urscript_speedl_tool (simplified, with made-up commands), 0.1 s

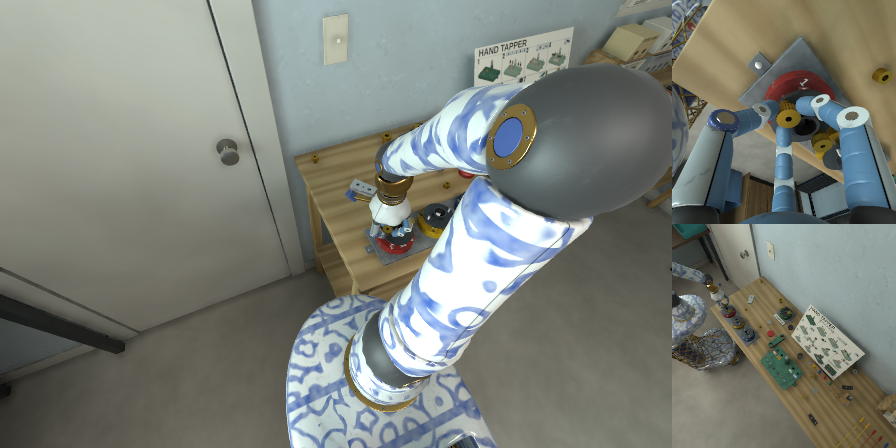R 129 598 400, 9 99 7, 76 -11 64, 22, tips 0 -14 148, 19 11 147, -17 10 147. Base. Head -22 55. Camera 676, 0 82 57, 100 0 0

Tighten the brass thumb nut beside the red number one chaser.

speedl(in_tool([0.000, 0.000, 0.000, 0.00, 0.00, 0.00]), a=5)
rq_move(249)
set_thumb([0.000, 0.105, -0.073])
set_index([-0.127, -0.070, -0.106])
set_middle([0.127, -0.075, -0.111])
set_base([0.000, 0.000, 0.00])
set_head([0.00, 0.00])
